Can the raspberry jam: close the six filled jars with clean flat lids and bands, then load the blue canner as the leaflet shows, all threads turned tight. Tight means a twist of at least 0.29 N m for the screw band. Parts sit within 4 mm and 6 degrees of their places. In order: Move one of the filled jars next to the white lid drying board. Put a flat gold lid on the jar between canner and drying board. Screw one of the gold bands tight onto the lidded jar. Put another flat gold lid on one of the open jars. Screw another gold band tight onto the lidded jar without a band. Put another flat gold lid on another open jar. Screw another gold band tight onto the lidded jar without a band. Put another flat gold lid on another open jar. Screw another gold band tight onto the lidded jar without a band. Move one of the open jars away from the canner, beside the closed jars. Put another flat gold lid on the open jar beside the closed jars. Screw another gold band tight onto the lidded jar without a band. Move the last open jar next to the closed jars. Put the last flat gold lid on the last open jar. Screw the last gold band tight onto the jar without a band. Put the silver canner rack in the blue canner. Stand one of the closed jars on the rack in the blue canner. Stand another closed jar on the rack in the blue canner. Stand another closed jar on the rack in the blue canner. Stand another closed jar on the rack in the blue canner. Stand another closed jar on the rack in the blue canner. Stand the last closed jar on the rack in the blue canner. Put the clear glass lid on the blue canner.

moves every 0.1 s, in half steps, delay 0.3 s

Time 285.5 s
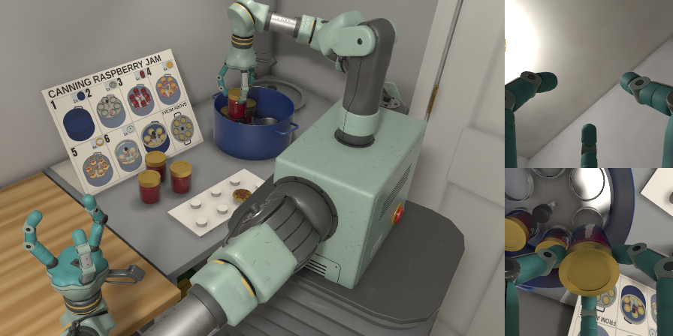C536 R498686599497600497432496427052t500466646i529517646m470517646e568635584 L439632397500400500543500590072t500543647i538478647m461478647e456660336

R503512497
hold
hold
hold
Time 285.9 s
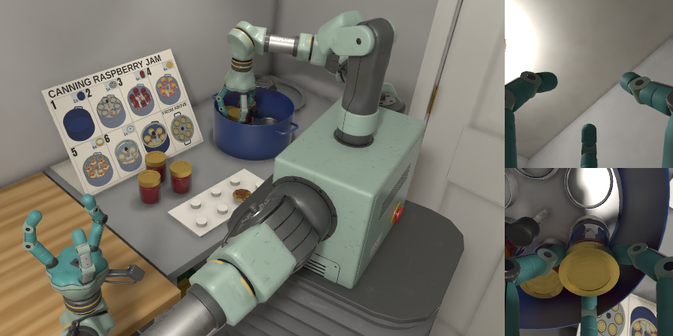C536 R498701599497600497431496428052t500466646i529517646m470517646e569643584 L439632397500400500543500590072t500543647i538478647m461478647e456660336

hold
R500494497
hold
hold
Rm521486491
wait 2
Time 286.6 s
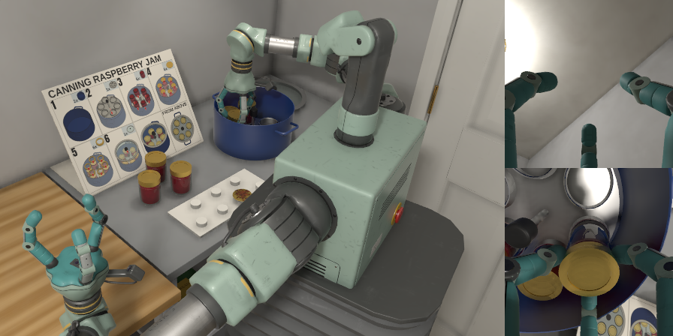C536 R498701599497600497431496428052t500466646i529517646m470517646e569643584 L439632397500400500543500590072t500543647i538478647m461478647e456660336

R501498499
R501502499
R501506499
R501508499
R503510497
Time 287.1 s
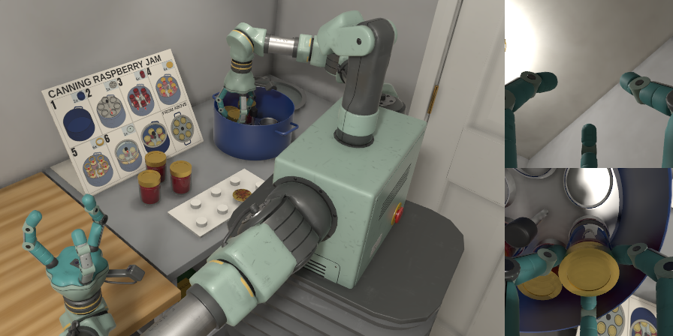C536 R498701599497600497431496428052t500466646i529517646m470517646e569643584 L439632397500400500543500590072t500543647i538478647m461478647e456660336

R503510497
R503508497
R501508499
R501508499
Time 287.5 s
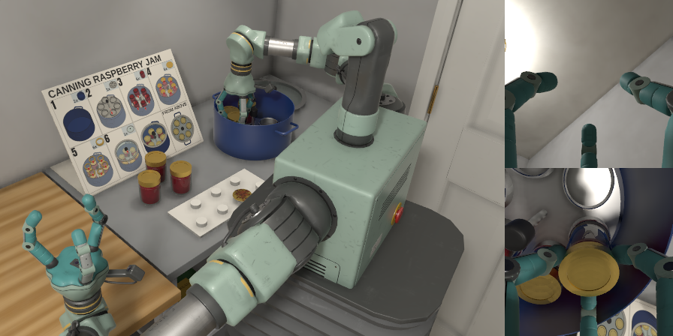C536 R498704599497600497431496427052t500466646i529517646m470517646e568645584 L439632397500400500543500590072t500543647i538478647m461478647e456660336

R501508499
R501508499
R501510499
R501508499t500509498i490493497m511493497
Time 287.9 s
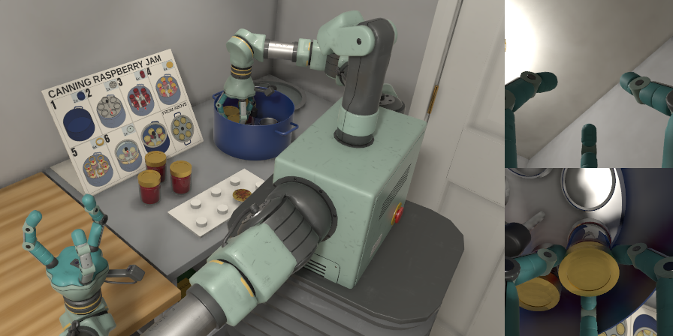C536 R498706599497600497431496428052t500466646i529517646m470517646e568646583 L439632397500400500543500590072t500543647i538478647m461478647e456660336

Rt500499500i499500500m501500500
Rt500499500i501501500m499501500
Rt500498500i502501500m498501500
hold
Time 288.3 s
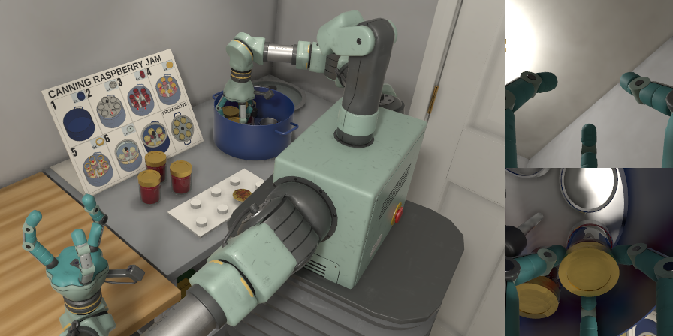C536 R498709599497600497431496428053t500466646i529517646m470517646e568647583 L439632397500400500543500590072t500543647i538478647m461478647e456660336

hold
hold
hold
R503480497i500500499m500500499
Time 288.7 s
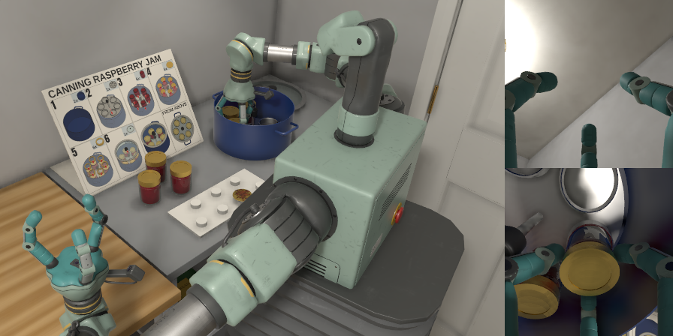C536 R498708599497600497431496428058t500464647i531519647m467518647e568647583 L439632397500400500543500590072t500543647i538478647m461478647e456660336

R503458497t500496500i503502499m497502499
R501430496500498500500t500495500i505503500m496503500
R497416492m497502500
R487416475500494500500
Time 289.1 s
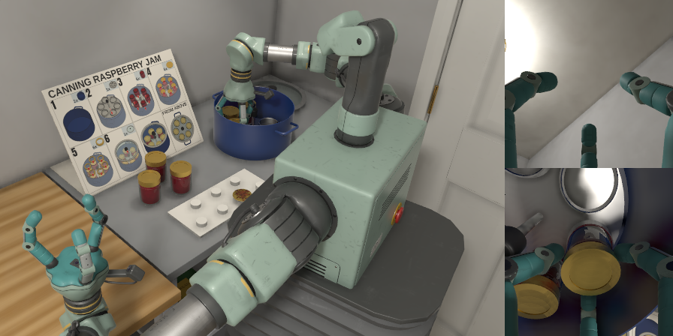C536 R498707599497600497431495428059t500463647i532519646m467519646e569646583 L439632397500400500543500590072t500543647i538478647m461478647e456660336

R472428453501490499500t500499500i501500500
R453450423501482499500
R438468398501478499500
R429490382501474499500
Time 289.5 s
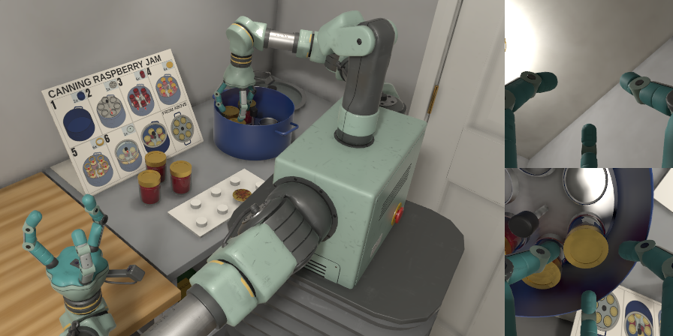C536 R497695597497600497432495426067t500459646i536521646m464521646e568640584 L439632397500400500543500590072t500543647i538478647m461478647e456660336

R425504376501472499500
R427518378501470499500
R428528379501470499500
R429536382501472499500
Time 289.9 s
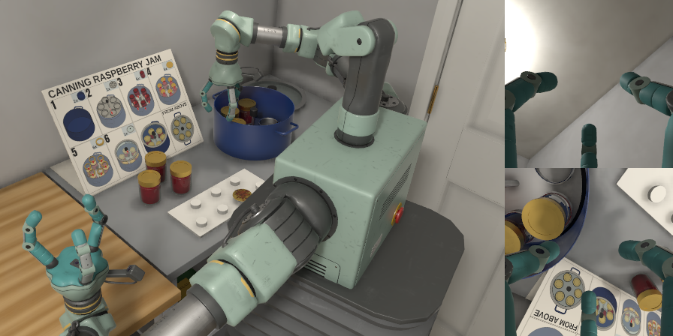C536 R485688579498600498444497417068t500458646i537521646m464521646e554638582 L439632397500400500543500590072t500543647i538478647m461478647e456660336

R430542386503474500500
R439544400501478501500
R453544418501484501500
R470538446500490500500
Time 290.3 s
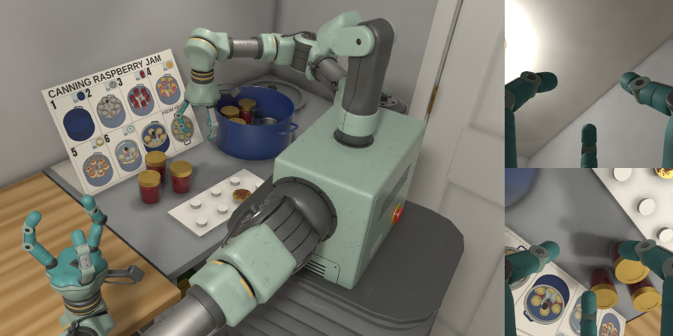C536 R473693560500600499458499409068t500458646i537521646m464521646e541640578 L439632397500400500543500590072t500543647i538478647m461478647e456660336

R486530468
R495516488
hold
hold
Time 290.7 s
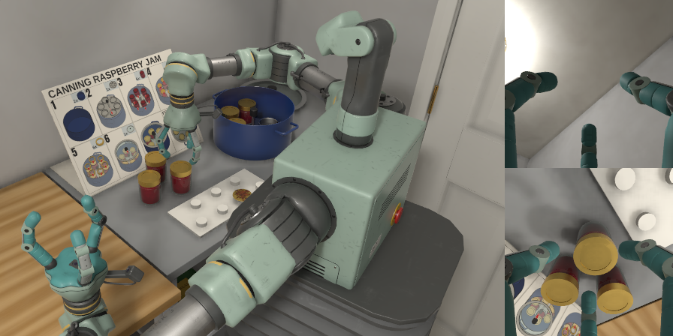C536 R462702543500600500469500405068t500458646i537521646m464521646e527646570 L439632397500400500543500590072t500543647i538478647m461478647e456660336

hold
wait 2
R503498503
hold
hold
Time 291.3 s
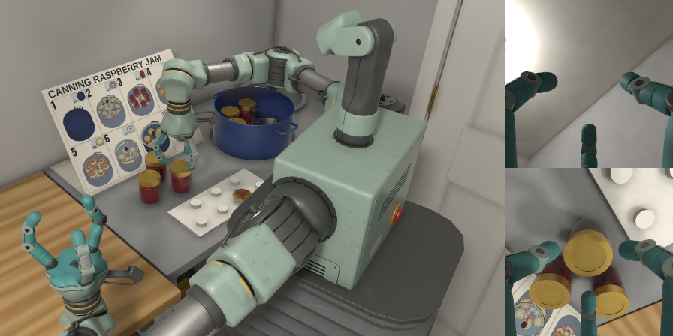C536 R462704542500600500469500405068t500458646i537521646m464521646e527647570 L439632397500400500543500590072t500543647i538478647m461478647e456660336

hold
R504504501
R504510501
R504522501
R504530501
R504530501
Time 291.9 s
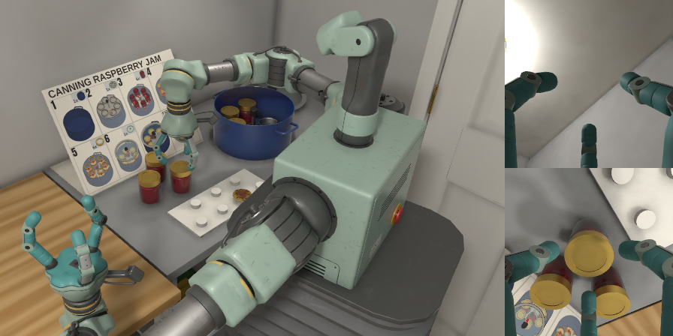C536 R462704542500600500469500405068t500458646i537521646m464521646e527647570 L439632397500400500543500590072t500543647i538478647m461478647e456660336

R504524501
R503514500
R503510500
R501506501
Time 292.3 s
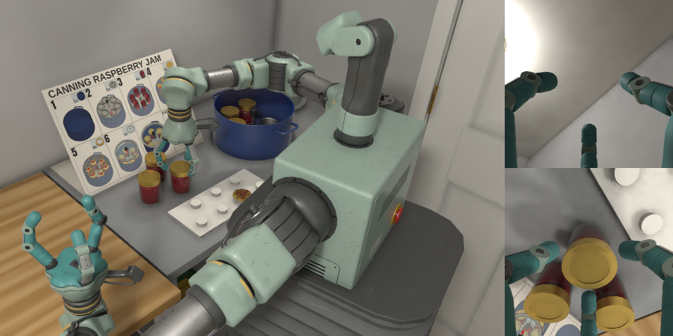C536 R462710543500600500469500405068t500458646i537521646m464521646e527650570 L439632397500400500543500590072t500543647i538478647m461478647e456660336

hold
R503500500500498500500t500504499i495497499m505497499
Rt500503500i497499500m502499500
R503498500t500504501i496498501m503498501
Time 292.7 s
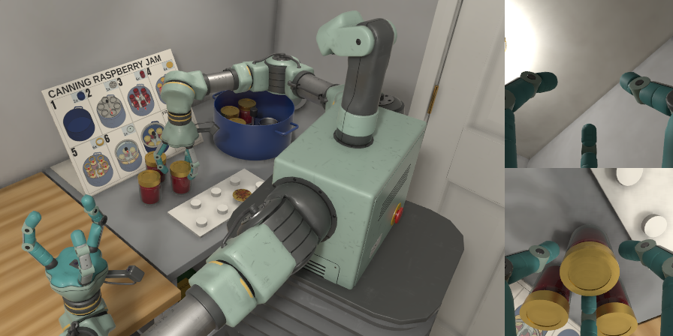C536 R462712543500600500469500405068t500458646i537521646m464521646e527652570 L439632397500400500543500590072t500543647i538478647m461478647e456660336

Rt500504501i497498501m503498501
Rt500505500i496498500
Rt500506500i495497500m504498500
Rt500506500i499500500m500501500
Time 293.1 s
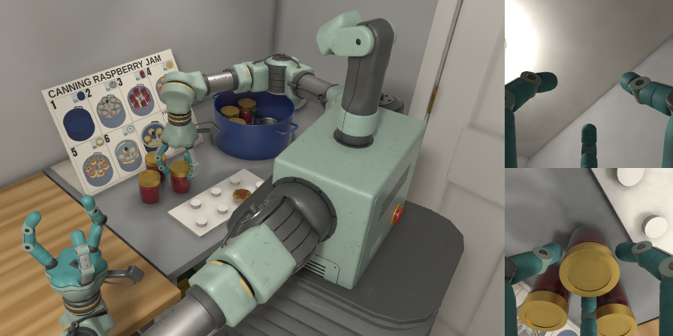C536 R462712543500600500470500405059t500463647i532519647m467519646e527652570 L439632397500400500543500590072t500543647i538478647m461478647e456660336

Rt500505498i494497498m506497498
Rt500511496i485491495m515491495
R503496500t500516493i477486490m523486491
R503478500t500517494i477486490m523486491
R506458503500498503500
R515430513500494503500
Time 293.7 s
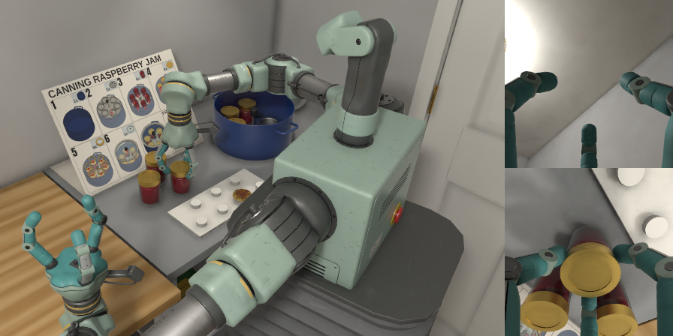C536 R462712543501600500470500405052t500467646i530517646m469518646e527652570 L439632397500400500543500590072t500543647i538478647m461478647e456660336

R530410527499488501500i478488491
R551396545497482500500
R569396564497478500500
R585404579497474500500
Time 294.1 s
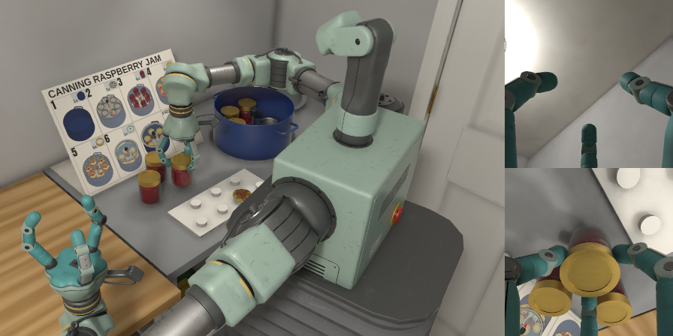C536 R464702545499600500473500404052t500468646i529517646m470518646e530645572 L439632397500400500543500590072t500543647i538478647m461478647e456660336

R592414589499470499500
R597426593499468499500
R598434594497466500500
R601442597497466500500
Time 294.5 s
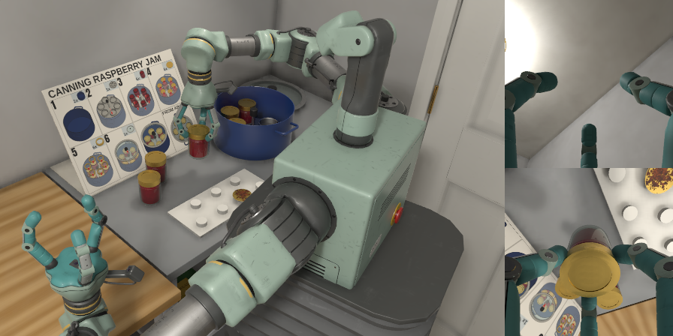C536 R478685558499600498489498401052t500468646i529517646m469518646e545633579 L439632397500400500543500590072t500543647i538478647m461478647e456660336

R604450599497466500500
R606464601499468499500
R604478599499470499500
R595502588499476499500
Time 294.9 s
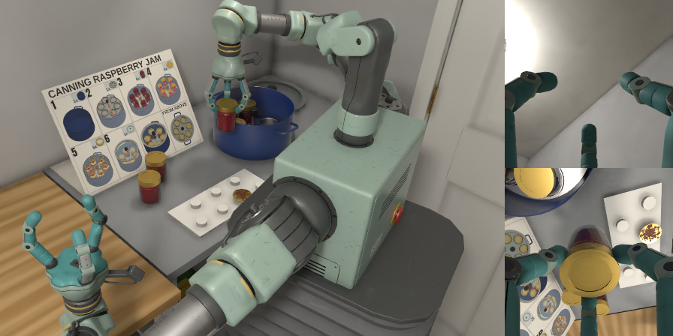C536 R495675575500600496510496401052t500468646i529517646m469518646e565627583 L439632397500400500543500590072t500543647i538478647m461478647e456660336

R577526572500482500500
R552558547501486499500
R528584525
R512604508
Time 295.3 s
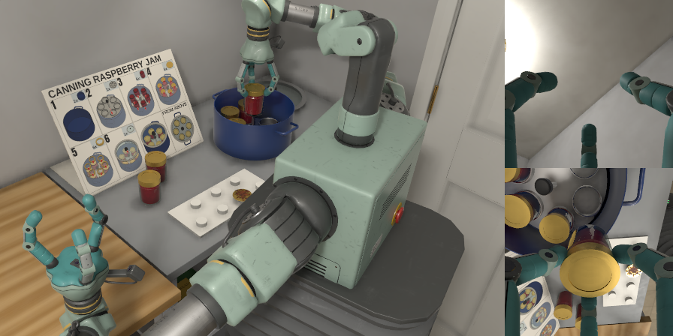C536 R511674590500600495524495403052t500468646i529517646m469518646e578626583 L439632397500400500543500590072t500543647i538478647m461478647e456660336

R504608501500498500500
R501590499
R503564497
R503532497
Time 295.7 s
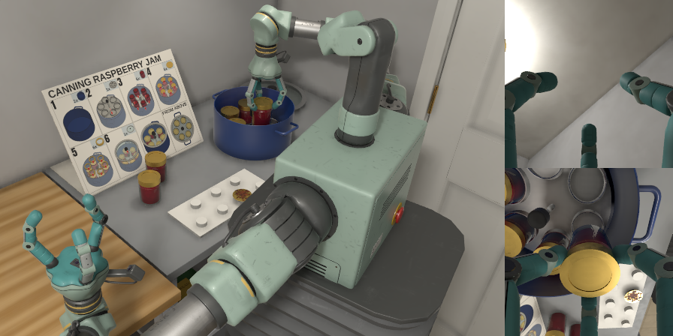C536 R516692595502600495529495404052t500468646i529517646m469518646e585634583 L439632397500400500543500590072t500543647i538478647m461478647e456660336

hold
hold
hold
hold
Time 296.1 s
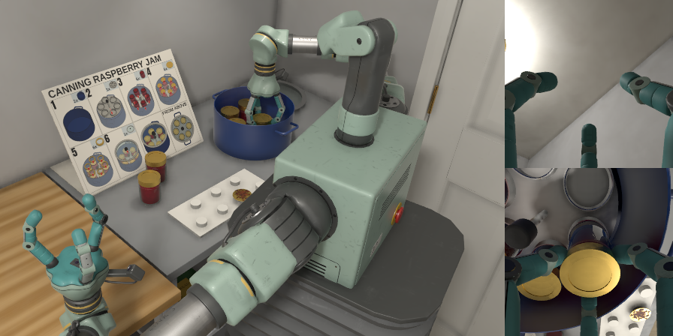C536 R516701595501600495530495405052t500468646i529517646m469518646e585638583 L439632397500400500543500590072t500543647i538478647m461478647e456660336

R500496497
hold
R500496494
hold
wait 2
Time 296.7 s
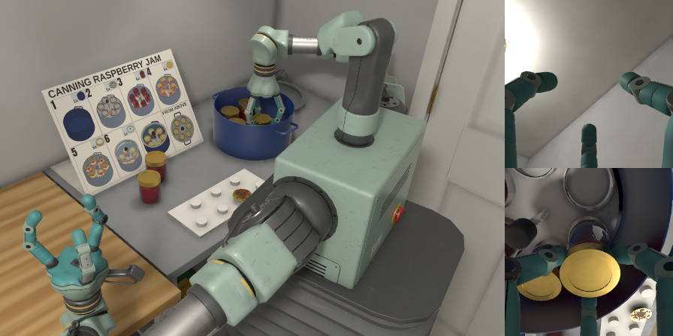C536 R516701595501600495530495405052t500468646i529517646m469518646e585638583 L439632397500400500543500590072t500543647i538478647m461478647e456660336

hold
R503500500
R503504500
R501508499
R501508499
R501508499
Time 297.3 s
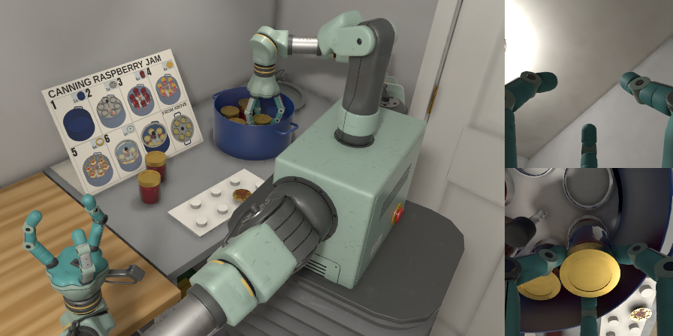C536 R516702595501600495530495405052t500468646i529517646m469518646e585638583 L439632397500400500543500590072t500543647i538478647m461478647e456660336

R501508499
R501508499
R501508499
R501508499
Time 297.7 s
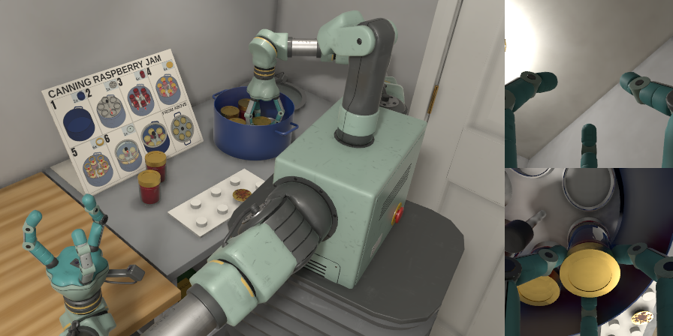C536 R516704595501600495530495405052t500468646i529517646m469518646e584639583 L439632397500400500543500590072t500543647i538478647m461478647e456660336

R501508499
R501508499
R503510497t500513496i483491494m517490494
Rt500504499i494497499m506496499
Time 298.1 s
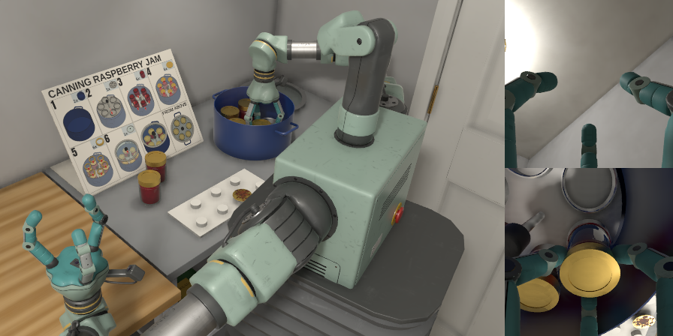C536 R516707595501600495530495405052t500468646i529517646m469518646e584640583 L439632397500400500543500590072t500543647i538478647m461478647e456660336

Rt500499500i501500500m499500500
R501496499t500498500i502501500m498501500
Rt500498500i502501500
hold
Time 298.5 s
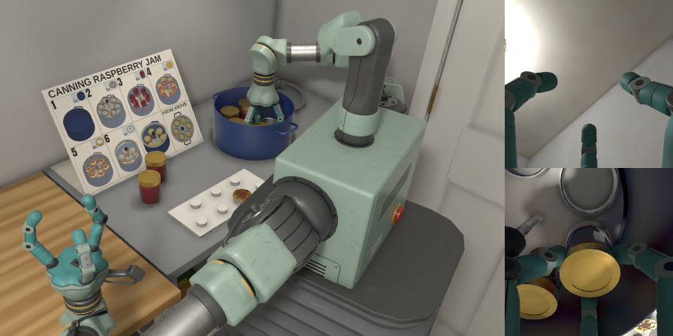C536 R516709595501600495530495405054t500467646i530518647m469518647e584641583 L439632397500400500543500590072t500543647i538478647m461478647e456660336

Rt500499500
hold
Rm499501500
Ri500500499m499501499
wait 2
R501478499
R500458497t500495500i504503500m496503500
R498430496501498501500t500494500i505503500m495504500
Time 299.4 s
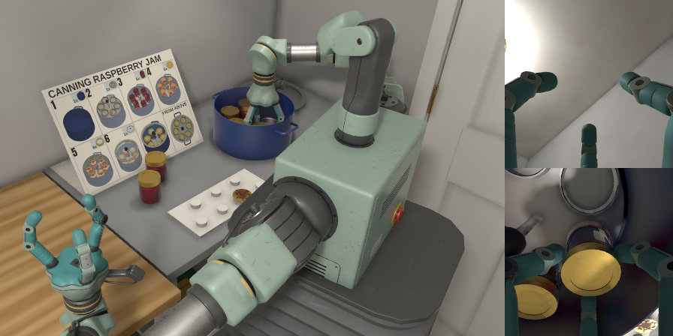C536 R516709595501600495529495405058t500464646i532519646m467519646e584641583 L439632397500400500543500590072t500543647i538478647m461478647e456660336

R494416492500496500500m498501501
R475416483500488500500i502500501
R450428469500480500500
R417448449501468501500
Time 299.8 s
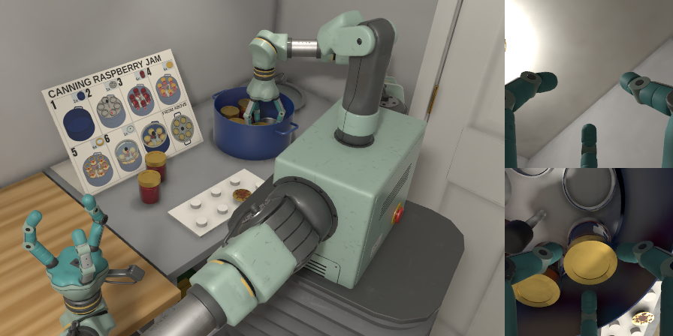C536 R516701595501600496530496405067t500459646i535521646m463522646e584637583 L439632397500400500543500590072t500543647i538478647m461478647e456660336

R392466435503458500500
R379486426503448500500
R374498425501444501500
R376510423501440501500
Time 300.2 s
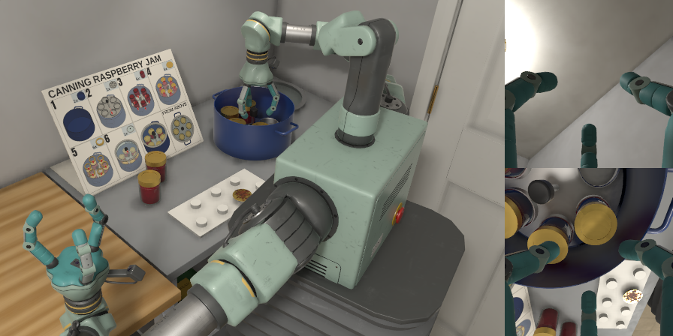C536 R505689589501600496544496410068t500458646i537521647m463521647e572632584 L439632397500400500543500590072t500543647i538478647m461478647e456660336

R377516424502440504500
R378522423502440504500
R379528426502442504500
R380532427502444504500
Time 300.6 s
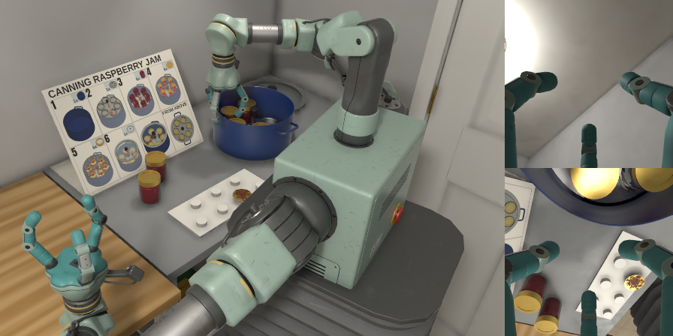C536 R485689577502600498569497427068t500458646i537521647m463521647e554631581 L439632397500400500543500590072t500543647i538478647m461478647e456660336

R383538430500448503500
R398540437500458503500
R415538448500468503500
R443534465502480504500
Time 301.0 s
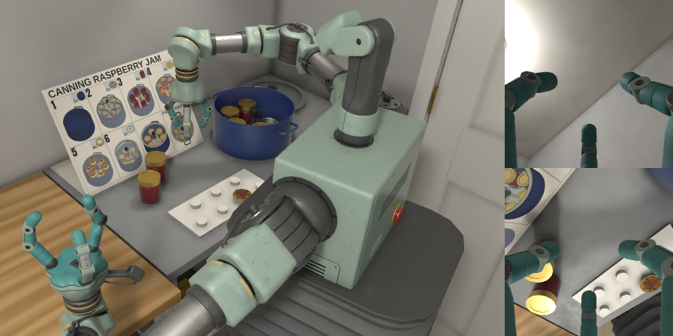C536 R459695562501600499592499461068t500458646i537521647m463521647e526633570 L439632397500400500543500590072t500543647i538478647m461478647e456660336

R468526479500488503500
R488516492
hold
hold
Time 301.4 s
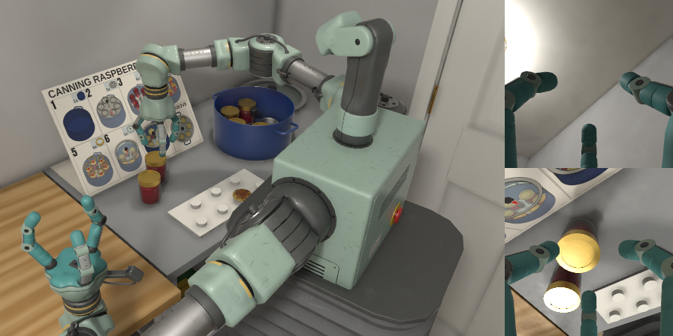C536 R445701554501600499598499479068t500458646i537521647m463521647e515636562 L439632397500400500543500590072t500543647i538478647m461478647e456660336

hold
hold
hold
hold
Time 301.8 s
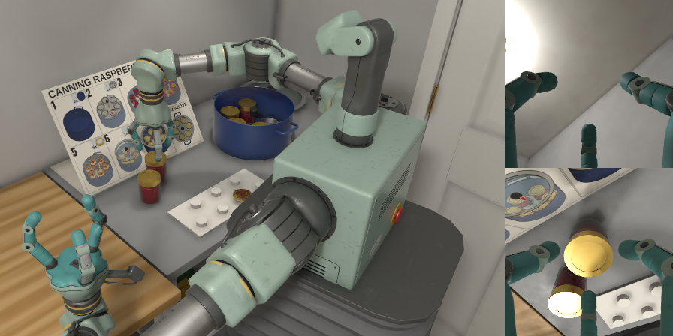C536 R443704553500600499598500481068t500458646i537521647m463521647e513638561 L439632397500400500543500590072t500543647i538478647m461478647e456660336

R504498501
hold
R504498501
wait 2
R504502501
R504510501
R506522500
R504530498
R504530498
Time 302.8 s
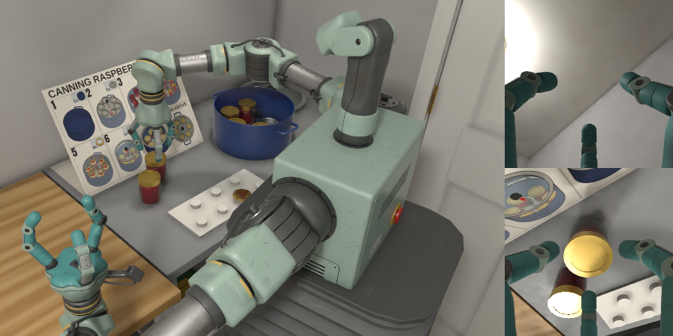C536 R443704553500600499598500481068t500458646i537521647m463521647e514638561 L439632397500400500543500590072t500543647i538478647m461478647e456660336

R503524500
R503514500
R503510500
hold
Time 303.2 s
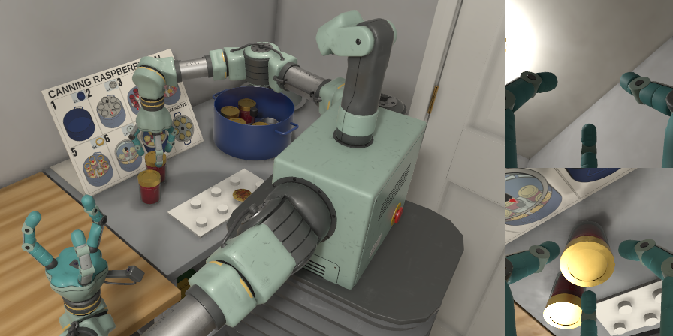C536 R444709553500600499598500481068t500458646i537521647m463521647e514642561 L439632397500400500543500590072t500543647i538478647m461478647e456660336

R504504501i499500500
Rt500504500i494497499m505497499
Rt500503500i497498500m503498500
Rt500505500i495498500m504497500
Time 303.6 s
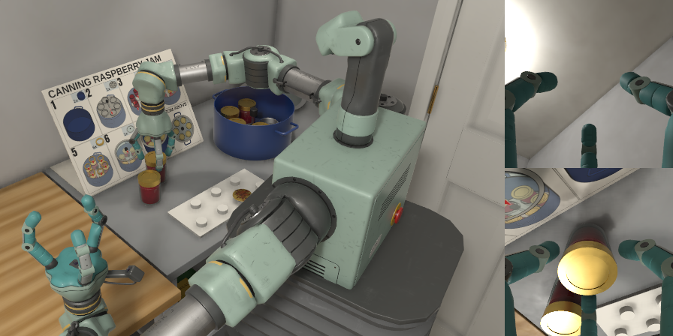C536 R444711553500600499598500481068t500458646i537521647m463521647e513643561 L439632397500400500543500590072t500543647i538478647m461478647e456660336

R503496500t500505500i496498500m504498500
Rt500505500i495498500m504498500
Rt500499500i496497500m500501500
Ri499499500m499500500
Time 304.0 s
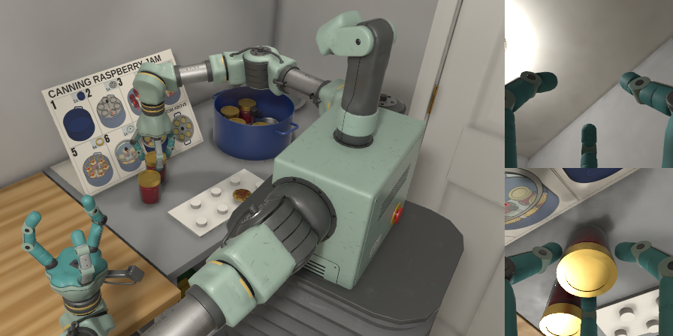C536 R444712553500600499598500481060t500462646i533519647m467519646e514643561 L439632397500400500543500590072t500543647i538478647m461478647e456660336

Rt500508498i492495497m509494497
Rt500515496i483490494m518489494
R503494500t500520494i477487490m523487491
R503478500500498500500
R504458501i479488491m522487491
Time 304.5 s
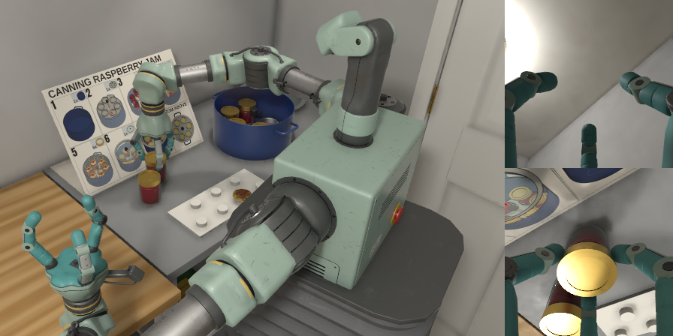C536 R444712553500600499598500481053t500465646i528516646m469518646e514643561 L439632397500400500543500590072t500543647i538478647m461478647e456660336

R510430504
R522412512
R548402530500502500500
R575402548
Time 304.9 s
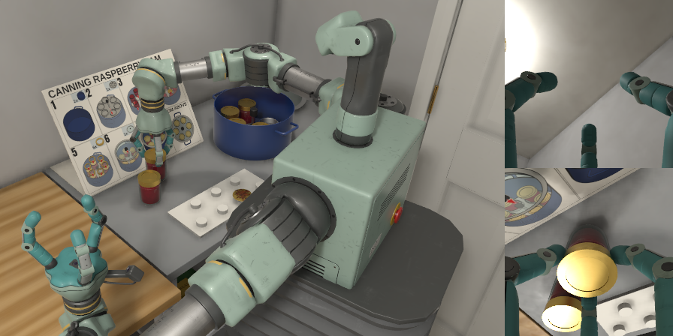C536 R444708553500600499598500482052t500466646i528516646m470518646e514641561 L439632397500400500543500590072t500543647i538478647m461478647e456660336

R598412564
R610422572500502497500
R617432576
R619440574
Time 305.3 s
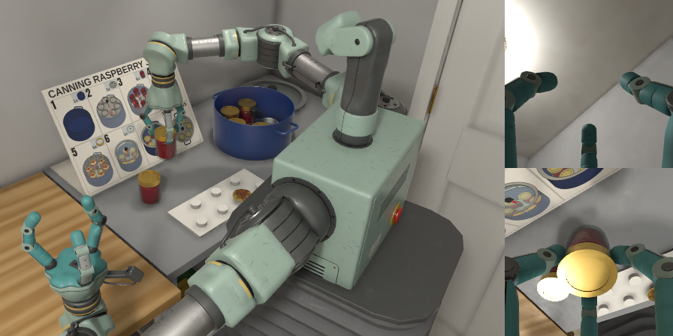C536 R455689560500600500598500481052t500466646i528516646m470518646e526628569 L439632397500400500543500590072t500543647i538478647m461478647e456660336

R622448577500502497500
R623454578
R625458580500502497500
R625464580500502497500
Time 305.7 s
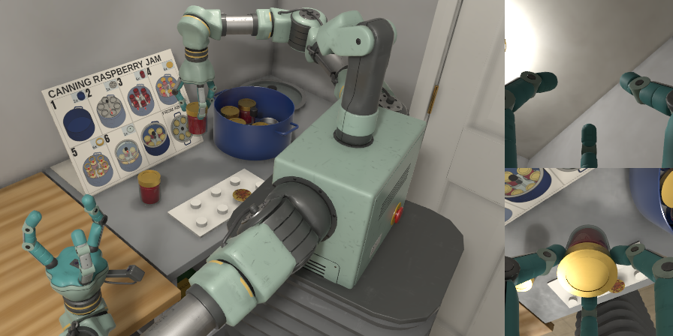C536 R476679574501600500598499480052t500466646i528516646m470518646e546622578 L439632397500400500543500590072t500543647i538478647m461478647e456660336

R625470580498502496500
R625476580
R626486581500502497500
R625498580
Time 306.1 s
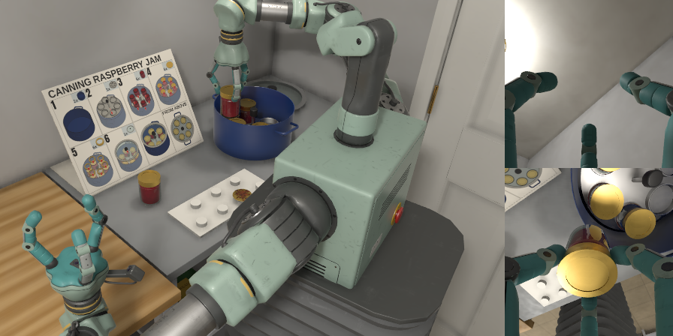C536 R496673587502600500598498479052t500466646i528516646m470518646e562619581 L439632397500400500543500590072t500543647i538478647m461478647e456660336

R613514572
R595534559500500497500
R564560539
R537584522
